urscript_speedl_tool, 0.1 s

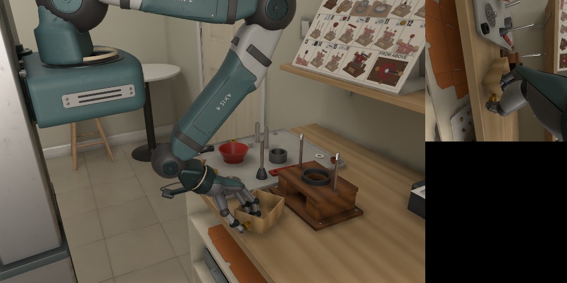R 54 501 665, 43 81 -39, 69 -2 73, 22, tips 16 29 124, 21 65 125, 4 67 125. Base. Camera 525, -2 40 92, 100 4 0

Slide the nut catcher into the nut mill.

speedl(in_tool([0.027, 0.030, -0.020, 0.28, 0.79, 0.51]), a=5)
rq_move(236)
set_thumb([0.000, 0.011, 0.008])
set_index([0.000, -0.012, 0.000])
set_middle([0.000, 0.000, 0.000])
set_base([0.000, 0.000, 0.00])
